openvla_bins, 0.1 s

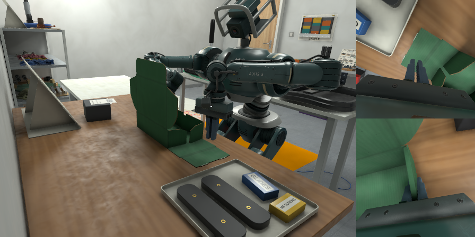R -120 -2 1079, -51 86 -6, -57 -28 77, 10. L 108 55 785, -3 94 35, -79 -23 57, 7. Base. Camera 399, 3 -94 -34

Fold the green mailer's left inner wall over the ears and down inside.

128 128 128 128 128 128 18 132 135 122 127 152 138 0 128 128 128
